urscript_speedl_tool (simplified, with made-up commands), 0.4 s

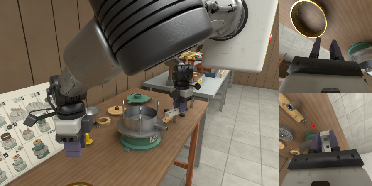R 195 362 804, 0 100 0, 62 0 -79, 25. L -173 316 428, 0 100 0, 1 0 100, 30. Base. Camera 505, 0 34 94, 100 -1 0

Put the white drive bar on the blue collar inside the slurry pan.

right: speedl(in_tool([-0.172, -0.056, -0.137, 0.00, 0.00, -0.40]), a=5)
right: rq_move(253)
left: speedl(in_tool([0.000, 0.000, 0.000, 0.00, 0.00, 0.00]), a=5)
left: rq_move(174)
set_base([0.000, 0.000, 0.000])
